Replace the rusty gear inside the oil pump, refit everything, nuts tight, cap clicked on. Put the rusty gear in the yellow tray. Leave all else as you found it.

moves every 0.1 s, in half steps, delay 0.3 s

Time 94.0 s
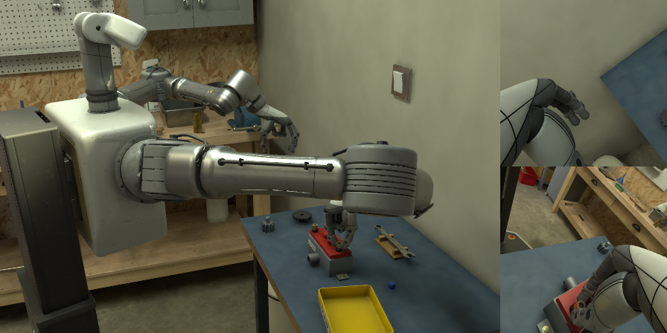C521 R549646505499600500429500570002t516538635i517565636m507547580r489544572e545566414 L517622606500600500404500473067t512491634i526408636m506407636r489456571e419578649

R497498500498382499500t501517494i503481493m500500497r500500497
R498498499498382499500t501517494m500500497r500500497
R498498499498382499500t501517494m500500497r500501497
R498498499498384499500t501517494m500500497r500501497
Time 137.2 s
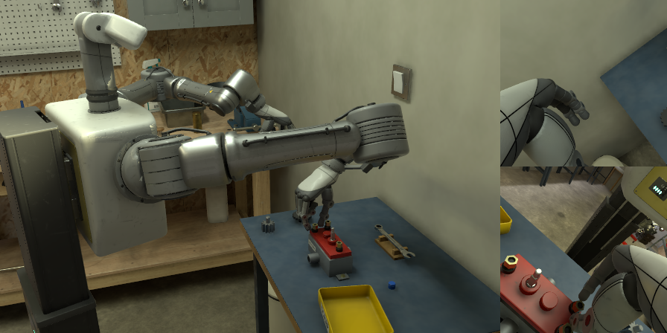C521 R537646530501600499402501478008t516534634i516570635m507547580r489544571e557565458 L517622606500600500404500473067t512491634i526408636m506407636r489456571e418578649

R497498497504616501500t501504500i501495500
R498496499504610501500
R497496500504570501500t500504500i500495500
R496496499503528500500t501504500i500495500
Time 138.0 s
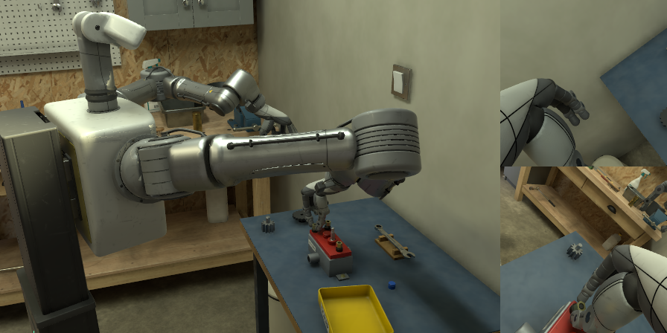C521 R537646529500600500449500586003t516537634i517564636m507547580r489544571e552559432 L517621606500600500404500473067t512491634i526408636m506407636r489456571e418578649

R497498500498410499500t501514495i502484494r500500497
R497498500498388499500t501513496m500500497r500500497
R497498500500384500500t501514495m500500497r500500497
R498498499498384499500t501514495m500500497r500500497
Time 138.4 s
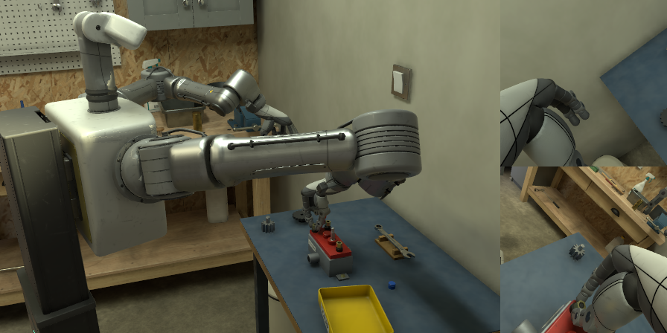C521 R537646529501600501439500579000t517539633i518563635m507547578r489544569e552560434 L517621606500600500404500473067t512491634i526408636m506407636r489456571e419578649

R498498499498382499500t501514495m500500497r500501497
R497498500497382497500t501514495m500500497r500501497
R497498500497384497500t501514495m500500497r500501497e495490608
R498498499498384496500t501515495m500500497r500501497
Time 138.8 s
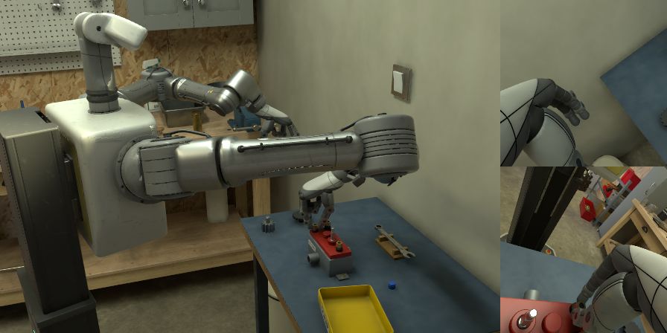C521 R537646529500600502400500499000t517539633i517563635m507547573r489544565e557566456 L517622606500600500404500473067t512491634i526408636m506407636r489456571e419578649

R498498499498382496500t501515495m500501497
R498498499498382496500t501515495r500501499
R500498500498382496500t501515495r500501499e481468565
R498498499498382496500t501515495
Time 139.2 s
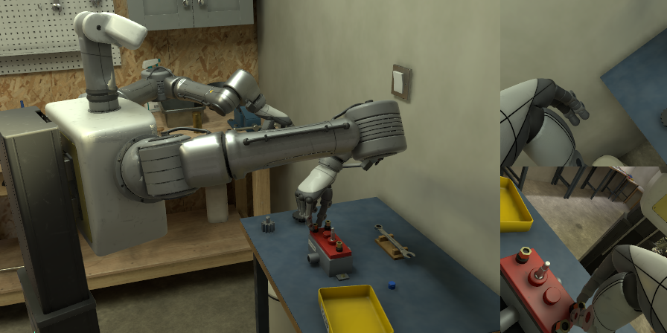C521 R537646529499600502434501425000t517538634i517562635m507547570r489545561e555563475 L517622606500600500404500473067t512491634i526408636m506407636r489456571e419578649

R498498499498384496500t501515495
R500498500500384497500t501515495
R500498500500382497500t501515495e488460508
R498498499500382497500t501514495
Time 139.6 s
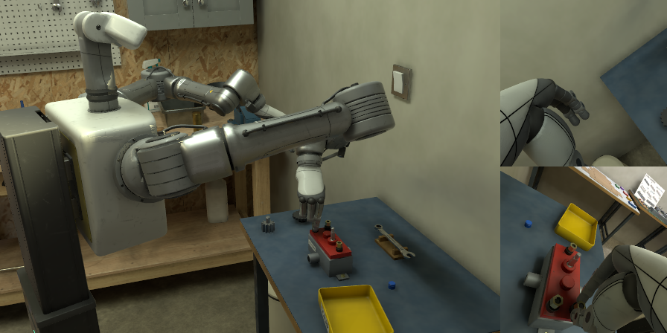C521 R537646529499600501502501400001t517538634i517562635m507548568r489546560e553558483 L517622606500600500404500473067t512491634i526408636m506407636r489456571e419578649

R498498499501382498500t501515495
R498498499501384498500t501515495e498462456
R498498499501392498500t500511497i502488496
R498498499501430498500t500504499i500496499
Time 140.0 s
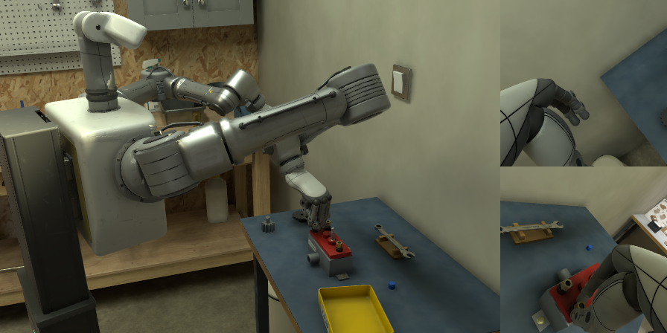C521 R537646529500600500575500434001t517538634i517562635m507548568r489546560e551550484 L517622606500600500404500473067t512491634i526408636m506407636r489456571e419578649

R498498499500482500500t500500499i500501500
R500500500500544500500t500500499
R499500502502590501500t500500499i500501500e499530554
R497500500502612501500t500499500i500501500
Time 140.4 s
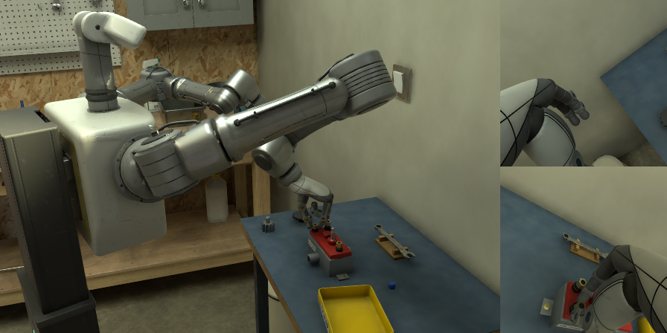C521 R537646529501600500600499500001t517538634i517563635m507548568r489546560e551543474 L517621606500600500404500473067t512491634i526408636m506407636r489456571e418578649

R498498499500618500500t500498500i500503500
R498500496500618500500i499503499
R498500496500618500500i499503499e507542514
R498500496500616503500m500500502r500499502
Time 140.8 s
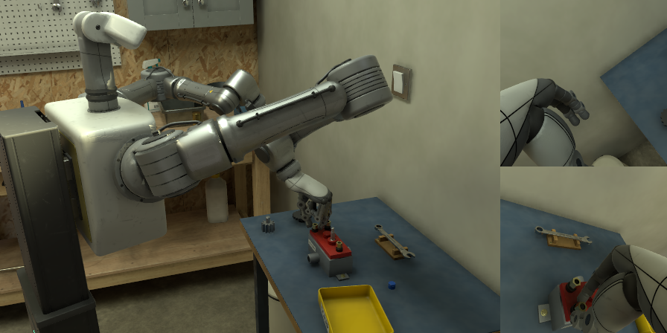C521 R537646529500600501582500442005t516536633i517565636m507548568r489546560e551551483 L517622606500600500404500473067t512491634i526408636m506407636r489456571e419578649

R498498499500616503500t500499501i500501501m500500504r500499506
R500500497502616501500t500498501m500499504r500499507
R500500497502616501500m499499508r500499506
R500500497502616501500t500499500r500499505e515530445
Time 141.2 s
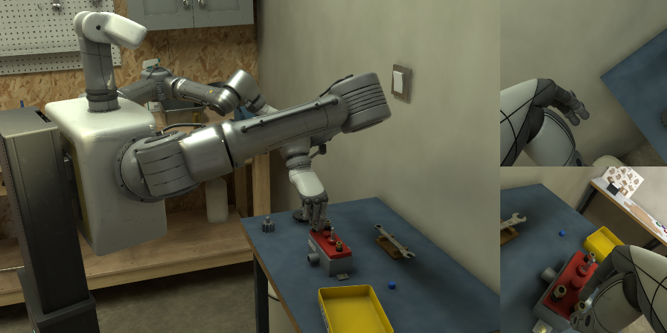C521 R537646529501600501522500402008t516534633i516568635m507548569r489546560e552557484 L517622606500600500404500473067t512491634i526408636m506407636r489456571e419578649

R500498497502616501500i499500500m500501504r500499504
R500498497502616501500m500500502
R498500496502618501500m500500502
R498500496503616500500e503506400
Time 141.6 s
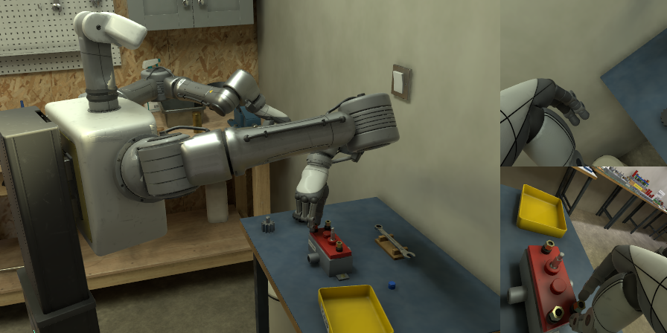C521 R537646529501600500434501425009t516532634i517569636m507547577r489544569e556565472 L517622606500600500404500473067t512491634i526408636m506407636r489456571e418578649

R501500496503616500500m500500502
R501498496504618501500m500500501
R500498497504618501500t500500501i500497500
R497498497504616501500t501504501i501494500e478474408
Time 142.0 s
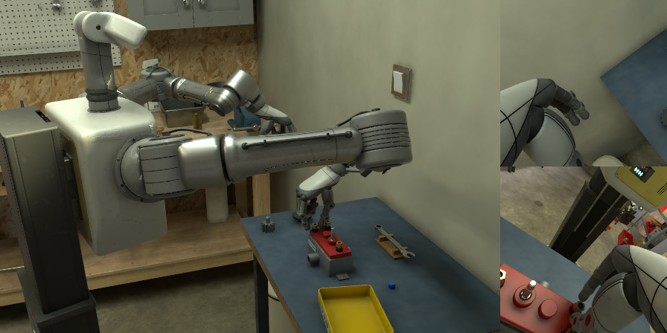C521 R537646529501600499401501488009t516533634i516569636m507547579r489544571e557566458 L517622606500600500404500473067t512491634i526408636m506407636r489456571e418578649

R496496499504608501500t501505500i501494500
R497494500504570501500t501507500i501493500
R497496500503528500500t501506500i500499500
Rt500502499i500496499
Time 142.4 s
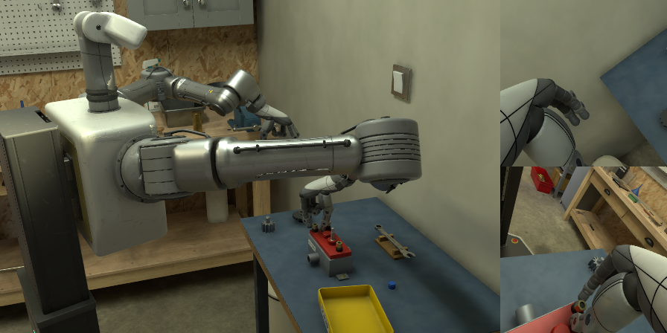C521 R537647529500600499425501566007t516533635i517567636m507547580r489544571e554563437 L517622605500600500404500473067t512491634i526408636m506407636r489456571e418578649

Rt501508497i502490497m500500499r500500499
R498498499501492498500t501514494i502484494m500500496r500500497
R498498499500454497500t502518494i503481493
R498500499498410499500t501517494m500500497r500500497
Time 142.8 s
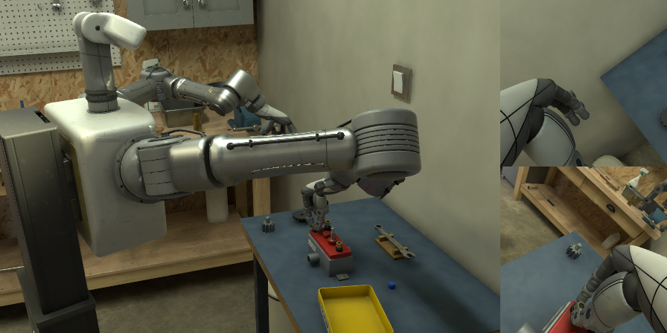C521 R537646529500600500449500586002t516537635i517564636m507547580r489544571e552559432 L517622606500600500404500473067t512491634i526408636m506407636r489456571e419578649

R498500499500388500500t501516495m500500497r500500497
R497498500500384500500t501516495m500500497r500500497
R497498500498382499500t501516495m500500497r500500497
R498498499497382497500t501516494m500500497r500501497e508502620
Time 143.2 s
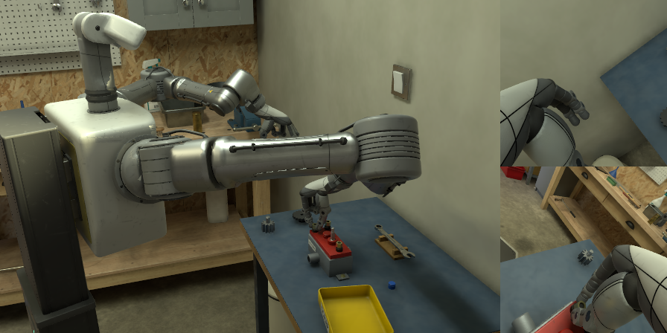C521 R537646529501600500425500566000t517539634i517563636m507547576r489544568e554563437 L517621606500600500404500473067t512491634i526408636m506407636r489456571e418578649

R498498499497384497500t501516494m500500497r500501497
R498500499497384497500t501516494m500500497r500501497
R498500499497382497500t501516494m500500497r500501498
R500498500498382496500t501517494m500501497e485478592
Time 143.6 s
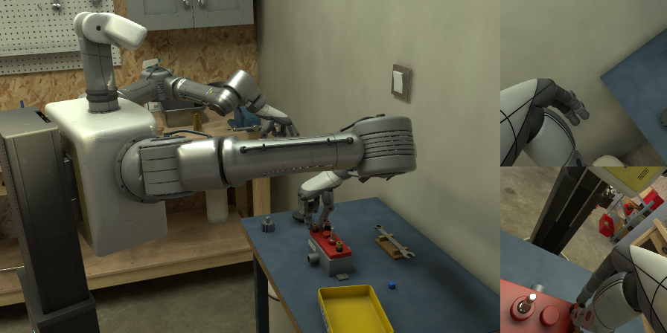C521 R537646529500600502401500488000t517539634i517562636m507547573r489544564e557567456 L517622606500600500404500473067t512491634i526408636m506407636r489456571e419578649

R500498500498384496500t501517494r500501499
R498498499498384496500t501516494
R498500499498382496500t501516495
R500500500500382497500t501517494
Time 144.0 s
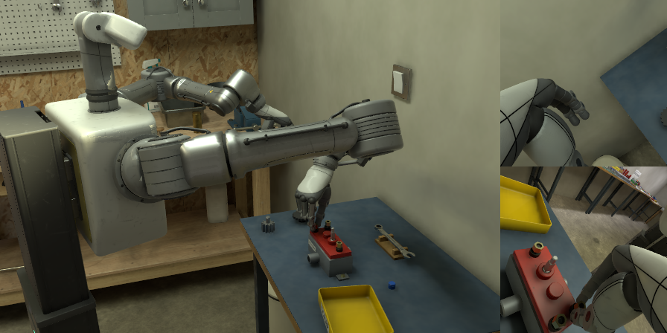C521 R537646529499600501451501413000t517538634i517562636m507548568r489546561e554563478 L517622606500600500404500473067t512491634i526408636m506407636r489456571e419578649

R500498500500382497500t501516494e486458520
R498498499500382497500t501516495
R498498499500384497500t501516495
R500498500501384498500t501516495e496458471
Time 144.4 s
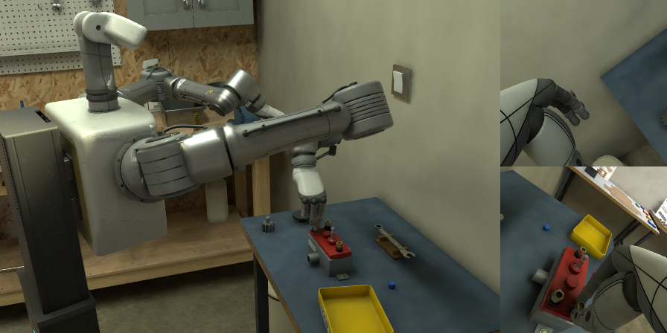C521 R537646529499600500532501405001t517538634i517562636m507549568r489546560e552556484 L517622606500600500404500473067t512491634i526408636m506407636r489456571e419578649

R498500499501384498500t501516494
R497500500501390498500t501513496i503487495
R497498500501430498500t500504499i501496499
R498498499500480500500t500499500i500501500
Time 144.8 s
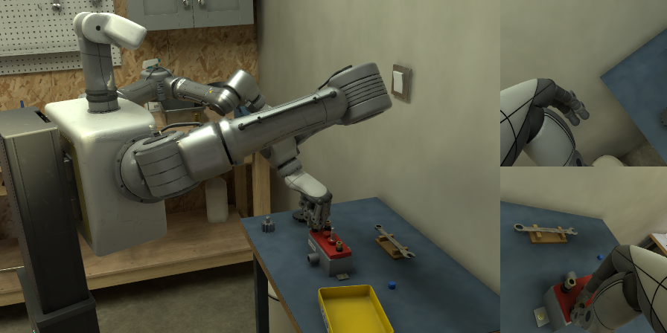C521 R537646529500600500587500451001t516538634i517562636m507549568r489546560e551549481 L517622606500600500404500473067t512491634i526408636m506407636r489456571e419578649

R500500500502542501500e497512531
R497500500502590501500i499501500
R497500500500614500500t500500499
R498500499500618500500t500498500i500503500
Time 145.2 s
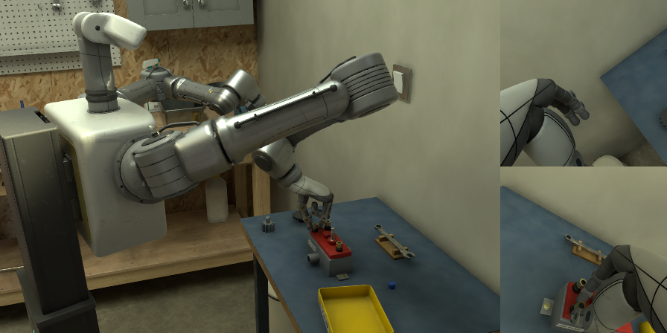C521 R537646529500600500600500496003t516537634i517563636m507549568r489546560e551545475 L517622606500600500404500473067t512491634i526408636m506407636r489456571e419578649

R498498496500618500500t499494500i499507499m500499503r500499503
R498500496500618500500t499495500m500500505r500498506e507542514
R497500497500616503500t499498500i499504499m500497505r500497507
R498500499500616503500i500499500m500499506r500499506
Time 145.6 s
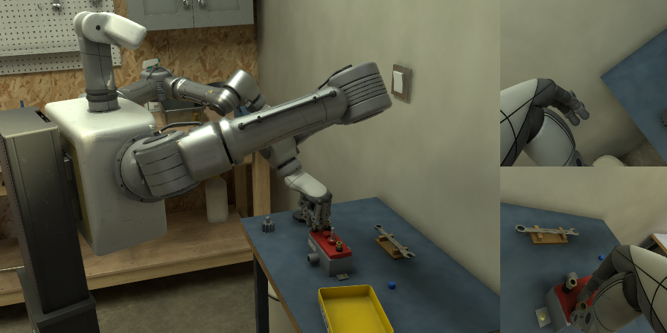C521 R537646529501600501575500434005t516536634i517566636m507549568r489546560e551552483 L517622606500600500404500473067t512491634i526408636m506407636r489456571e419578649

R500500497502616501500m500501505r500500505
R501500496502616501500m499501505e514530459
R501498496502616501500m499500502r500500502
R500498497502616501500m500500502
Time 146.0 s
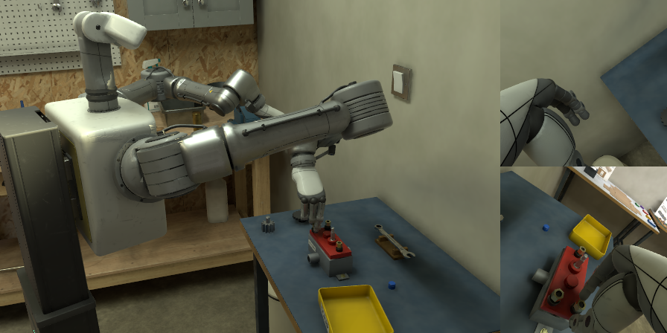C521 R537646529500600500500500400011t515531634i516571635m507546574r489543568e553560483 L517622606500600500404500473067t512491634i526408636m506407636r489456571e419578649

R500500497502616501500m500500502
R500500497503616500500
R498500496503616500500
R501500496504618501500
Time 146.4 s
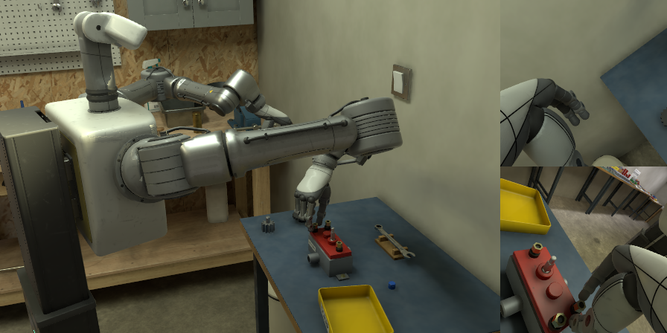C521 R537646529501600500426500432010t515532634i516570636m507547578r489544571e556565472 L517622606500600500404500473067t512491634i526408636m506407636r489456571e418578649

R501500496504618501500e490494394
R498498496504616501500t500501500i500498500
R497496497503616500500t501504500i501495500
R497496497503610500500i501494500
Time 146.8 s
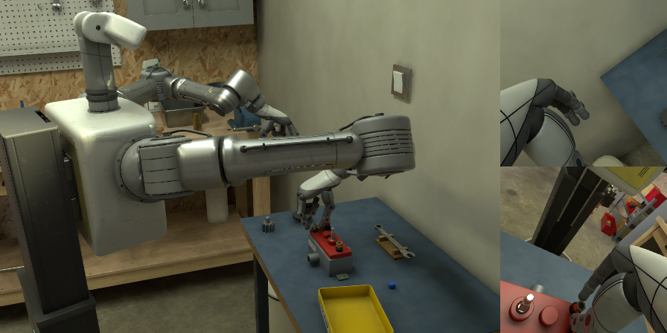C521 R537646529501600499400501509010t516532634i516569636m507547580r489544571e557567452 L517622606500600500404500473067t512491634i526408636m506407636r489456571e418578649

R497496500504570501500t501504500i501494500
R497498500504528501500t501504500i500499500
hold
Rt500503499i500494498
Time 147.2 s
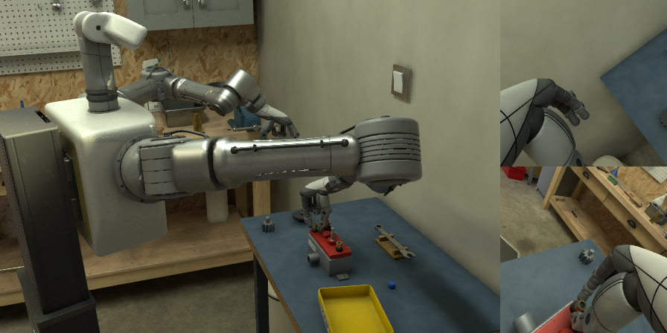C521 R537646529500600499445501583004t516536634i517565636m507547580r489544571e552561432 L517621606500600500404500473067t512491634i526408636m506407636r489456571e418578649

R496498499501490498500t501509497i502487496m500500497r500500498
R496498499500452497500t501515495i503481494r500500497
R498498499498412499500t501515494i503482493m500500496r500500497
R498500499500388500500t501516494i503482493m500500497r500500497e524536583
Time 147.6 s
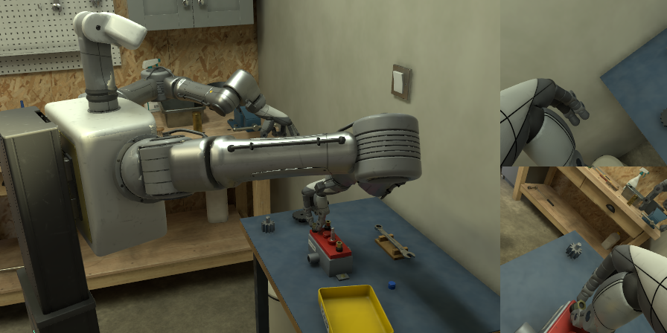C521 R537646529500600500449500586002t516537634i517564636m507547580r489544571e552561431 L517622606500600500404500473067t512491634i526408636m506407636r489456571e419578649

R498498499500384500500t501515495m500500497r500500497
R498498499498384499500t501515495m500500497r500500497
R498498499497384497500t501515495m500500497r500500497
R498498499497382497500t501515495m500500497r500501497e501494616
